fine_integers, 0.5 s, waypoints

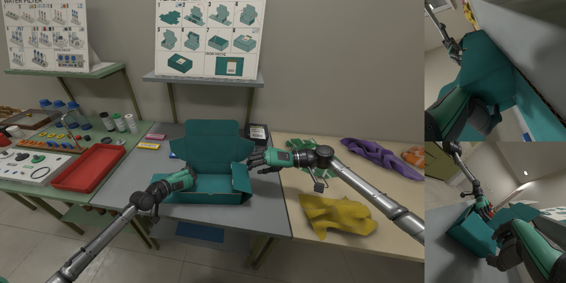R 500 -131 101, 24 52 -82, -4 85 53, 34, tips 15 22 125, 21 71 126, 4 71 125, -13 72 121, -27 74 109. L 512 141 51, 94 6 -35, -7 100 0, 0, tips 18 -36 107, 19 -50 108, 7 -45 62, -10 -43 56, -22 -42 51. Base. Head 4 38. Camera 100 6 560, 77 6 -63, 7 -100 0
49991,-13086,10143,457,27816,8001,3399,1509,2206,12455,2097,7084,12565,423,7125,12523,-1256,7164,12139,-2728,7437,10932,51182,14073,5088,-642,19240,435,0,1782,-3607,10698,1939,-4977,10772,660,-4548,6247,-986,-4298,5601,-2187,-4152,5070,0,0,0,709,6556

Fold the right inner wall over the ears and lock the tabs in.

49912,-9121,7924,923,26645,11528,3343,1527,2205,12461,2061,7022,12494,422,7050,12489,-1259,7159,12143,-2732,7419,10932,51093,13929,4675,-619,19000,426,0,1900,-5405,9493,2253,-3567,9707,659,-4558,6253,-997,-4320,5596,-2150,-4155,5060,-2,6,4,713,6555
